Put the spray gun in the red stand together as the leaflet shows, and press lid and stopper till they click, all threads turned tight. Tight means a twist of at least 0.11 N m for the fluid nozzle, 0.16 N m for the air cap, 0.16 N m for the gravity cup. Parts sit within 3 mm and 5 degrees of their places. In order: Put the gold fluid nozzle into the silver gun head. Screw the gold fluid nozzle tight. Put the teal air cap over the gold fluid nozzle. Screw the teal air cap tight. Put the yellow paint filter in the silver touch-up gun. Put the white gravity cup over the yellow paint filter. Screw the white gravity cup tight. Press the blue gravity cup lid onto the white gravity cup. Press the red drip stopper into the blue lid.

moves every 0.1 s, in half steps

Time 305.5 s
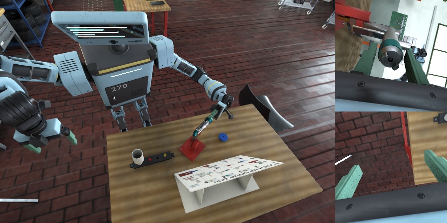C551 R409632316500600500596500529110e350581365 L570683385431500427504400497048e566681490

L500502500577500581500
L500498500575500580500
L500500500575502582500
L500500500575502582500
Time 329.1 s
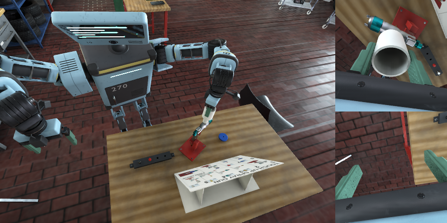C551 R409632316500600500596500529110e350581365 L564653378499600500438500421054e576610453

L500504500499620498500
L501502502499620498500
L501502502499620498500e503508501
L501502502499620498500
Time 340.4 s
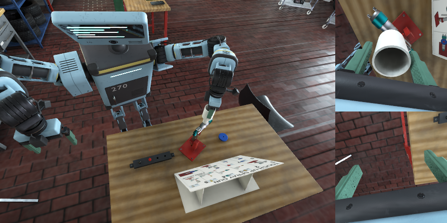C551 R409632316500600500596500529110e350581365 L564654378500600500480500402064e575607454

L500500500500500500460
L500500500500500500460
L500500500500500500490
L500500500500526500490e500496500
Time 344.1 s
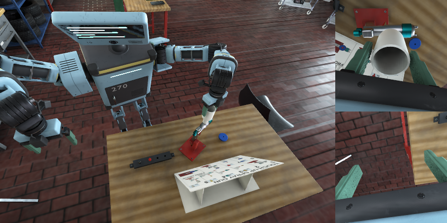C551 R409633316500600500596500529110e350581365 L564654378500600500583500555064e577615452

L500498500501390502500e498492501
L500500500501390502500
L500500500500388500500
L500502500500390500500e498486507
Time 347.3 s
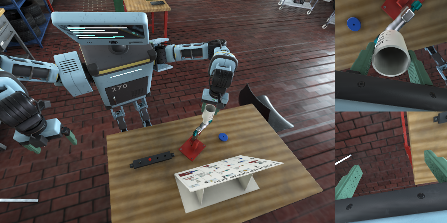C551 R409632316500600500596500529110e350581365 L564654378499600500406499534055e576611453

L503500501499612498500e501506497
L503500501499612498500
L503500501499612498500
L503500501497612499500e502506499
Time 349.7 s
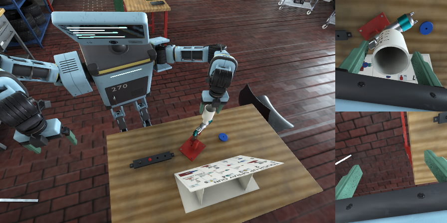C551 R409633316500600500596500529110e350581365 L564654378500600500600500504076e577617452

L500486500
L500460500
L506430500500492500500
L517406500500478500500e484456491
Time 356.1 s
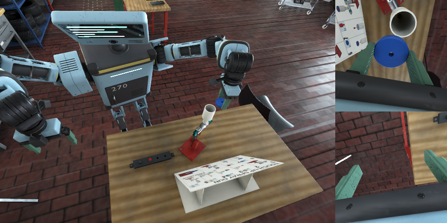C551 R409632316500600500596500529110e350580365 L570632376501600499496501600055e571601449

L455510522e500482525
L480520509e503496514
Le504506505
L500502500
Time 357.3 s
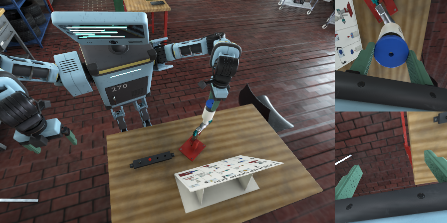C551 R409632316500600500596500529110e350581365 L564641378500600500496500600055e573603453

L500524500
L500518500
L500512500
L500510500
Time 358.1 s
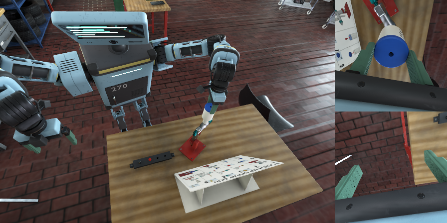C551 R409632316500600500596500529110e350581365 L564646378500600500496500600055e574605453

L500518500
L500518500
hold
L500512500
L500506500
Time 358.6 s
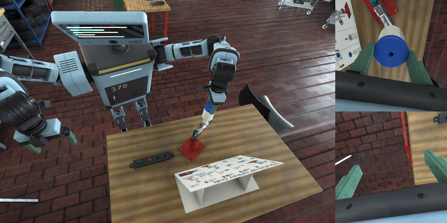C551 R409633316500600500596500529110e350581365 L564647378500600499496501600055e574605453

L500502500
L500498500
hold
hold
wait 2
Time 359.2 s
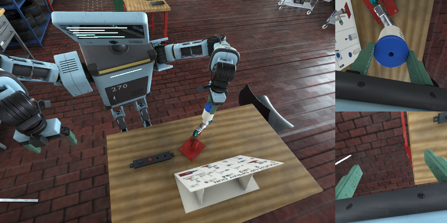C551 R409632316500600500596500529110e350581365 L564647378500600500496500600055e574605453

L500498500500500500515
hold
hold
L500500500502500499500
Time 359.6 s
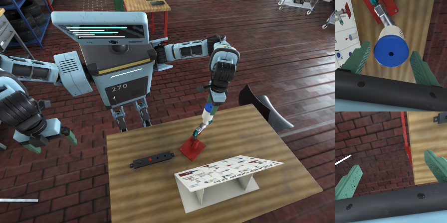C551 R409632316500600500596500529110e350581365 L564646378500600499496501600070e574605453

L498486501
L496462501
L468452500
L424466501e483470489
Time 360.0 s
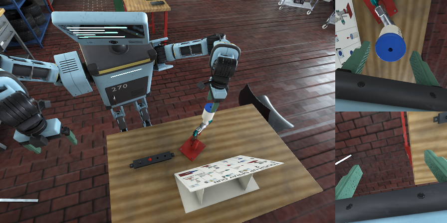C551 R409632316500600500596500529110e350581365 L561640378500600500496500600070e573602452

L392486500e481472483
L381504499e481478475
L381524493e479486463
L387538485e475490454
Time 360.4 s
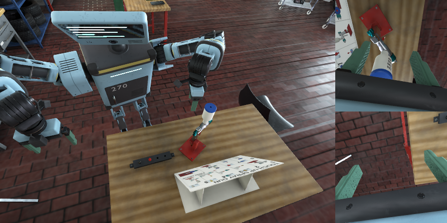C551 R409632316500600500596500529110e350580365 L536640377501600500496500600070e568597447

L396556475e471498442
L406566463
L420580454
L435586447
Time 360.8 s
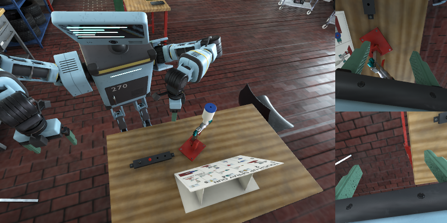C551 R409633316500600500596500529110e350581365 L518651371501600500496500600070e561599432

L444594443
L447596440
L449596439e452542430
L451596439
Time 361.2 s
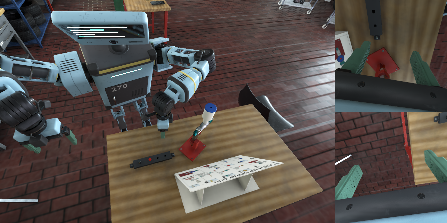C551 R409632316500600500596500529110e350581365 L504674358500600501496500600070e552608416

L453596438
L451596439
L454596442
L460594446
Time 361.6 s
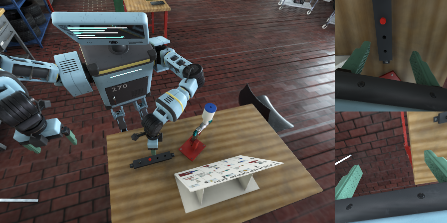C551 R409632316500600500596500529110e350581365 L493695345500600501496499600070e539621403

L469582460
L484564478
L497542491
L503520497
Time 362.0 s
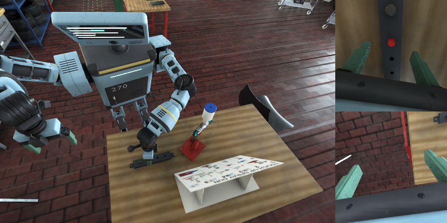C551 R409632316500600500596500529110e350581365 L488709339500600500496500600070e532631399

L501504497
hold
hold
hold
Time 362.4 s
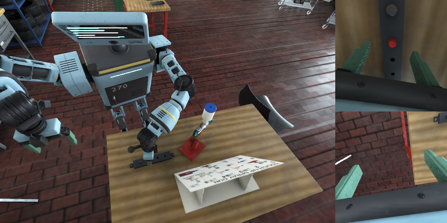C551 R409632316500600500596500529110e350581365 L488710339500600500496500600070e531631399

L499510503500500500460
L499522503
L498530501
L498532501e490510497
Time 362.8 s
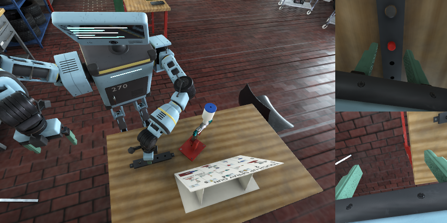C551 R409632316500600500596500529110e350581365 L488713339500600500496500600047e531633398

L498528501e493510498
L500520500
hold
L502502499
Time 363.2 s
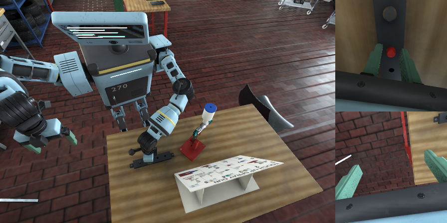C551 R409633316500600500596500529110e350581365 L488718340500600500496500600030e530635398

hold
hold
L500500500501500502470
hold
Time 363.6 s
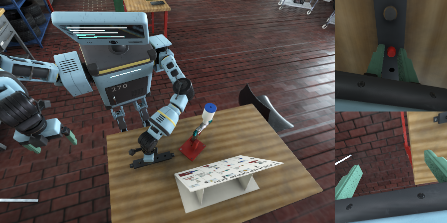C551 R409632316500600500596500529110e350581365 L488718340500600500496500600017e530635398

hold
hold
L500496500
L500472500
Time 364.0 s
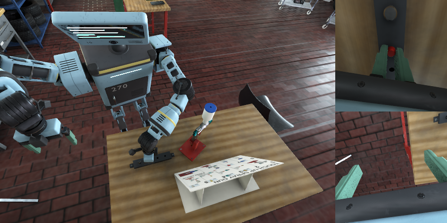C551 R409632316500600500596500529110e350581365 L488717340500600500496500600014e530635398

L503444503
L519416510
L536400519
L552394526
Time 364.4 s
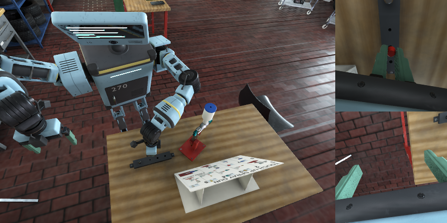C551 R409632316500600500596500529110e350581365 L493698342500600499496501600014e536625401

L557394531
L561394534e551436548
L562396533e542436549
L562398533
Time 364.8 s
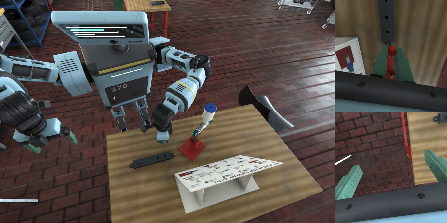C551 R409632316500600500596500529110e350581365 L506676349499600500496500600014e548611412

L564398533
L567400534
L569402535
L575408539
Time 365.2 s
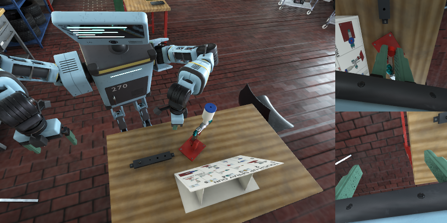C551 R409632316500600500596500529110e350581365 L521654357499600500496500600014e556602424

L580414542501500497500
L586424546e530476562
L593434548e531482563
L600444550e531490565
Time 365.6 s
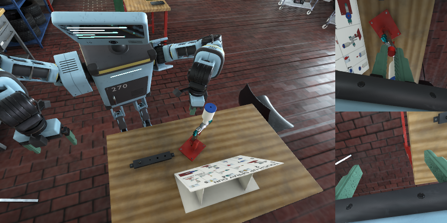C551 R409632316500600500596500529110e350581365 L541638367500600500496500600014e564597437

L601452552500500500500e531498563
L599464552e527502558
L592474546
L562498531
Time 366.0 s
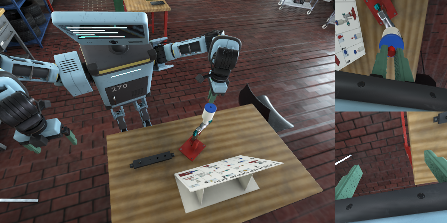C551 R409632316500600500596500529110e350581365 L561631378499600500495500600014e570598450

L531522517
L510520505
L502506499
hold
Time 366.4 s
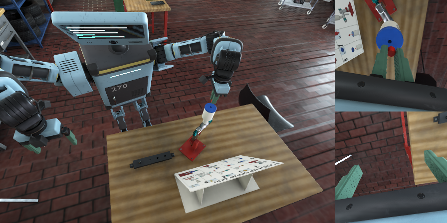C551 R409632316500600500596500529110e350581365 L564634379500600500496500600014e572600453

hold
hold
hold
L501514497
L502526495
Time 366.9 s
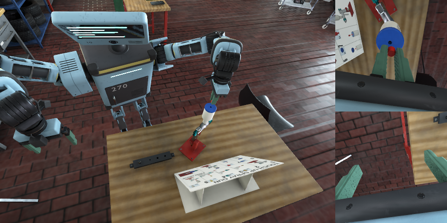C551 R409632316500600500596500529110e350581365 L564636378500600500496500600014e572600453

L503528497
L502522499
L500516500
L500512500
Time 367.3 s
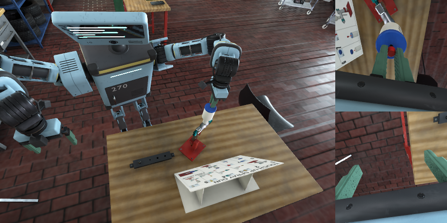C551 R409632316500600500596500529110e350581365 L564640378500600500496500600014e573603453

L500512500
L500512500
L502514499
L502514499
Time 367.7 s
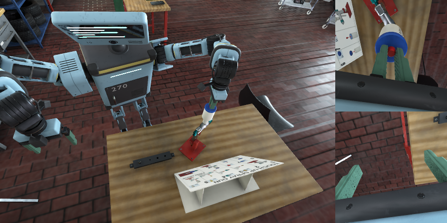C551 R409632316500600500596500529110e350581365 L564643378500600500496500600014e573604453

L503512501
L503518501
L502522499
L502526499
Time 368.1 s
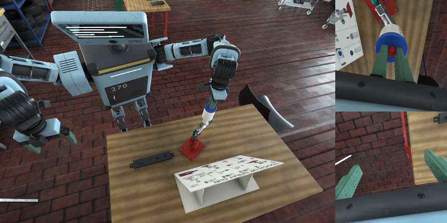C551 R409633316500600500596500529110e350581365 L564643378500600499496501600014e574604453

L503526501
L503524501
L503516501
L503508501
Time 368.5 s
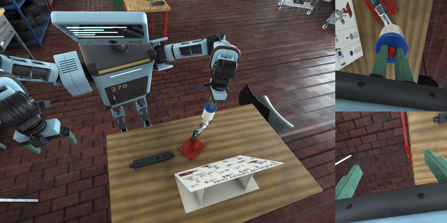C551 R409633316500600500596500529110e350581365 L564643378500600500496500600014e574604453

L503504501
L503500501
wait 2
L503498501
L503496501
hold
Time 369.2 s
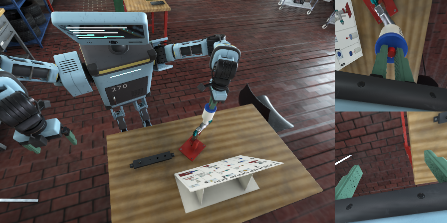C551 R409632316500600500596500529110e350581365 L564643378499600500496500600014e574604453

hold
L500500500
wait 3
L501500502500500500530
hold
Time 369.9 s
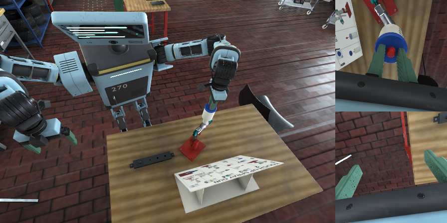C551 R409632316500600500596500529110e350581365 L564643378500600500496500600029e574604453

hold
hold
L500490500
L500466500
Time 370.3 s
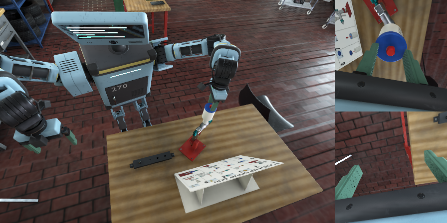C551 R409632316500600500596500529110e350581365 L564643378500600500496500600044e574604453

L498444513
L492436545
L489442576
L485458590
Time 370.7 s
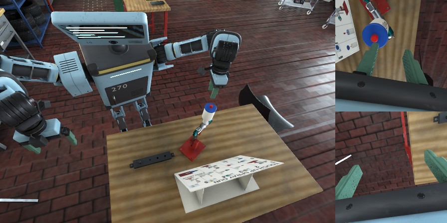C551 R409632316500600500596500529110e350581365 L562629389500600499496501600044e574601459

L485474586e511500566
L490484567e507500555
L492490545
L497496520
